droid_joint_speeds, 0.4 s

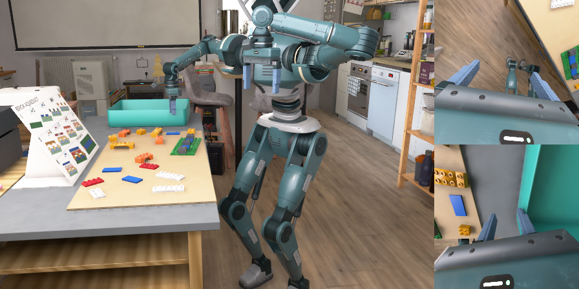R joints 73 115 -93 126 -96 71 -143, 224 -479 86, 0 -1 -100, -42 -91 0, 44. L joints 113 60 -90 110 -72 104 -128, 402 273 302, 1 -1 -100, 0 -100 1, 110. Torso joints 386. Base. Camera 1306 1114 487, -62 -73 -29, -76 65 -2

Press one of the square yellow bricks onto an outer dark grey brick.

[0.00, 0.00, 0.00, 0.00, 0.00, 0.00, 0.00, 0.60, 0.00, 0.00, 0.00, 0.00, 0.00, 0.00, 0.00, 0.00, 0.000, -0.013, -0.023, 0.025]
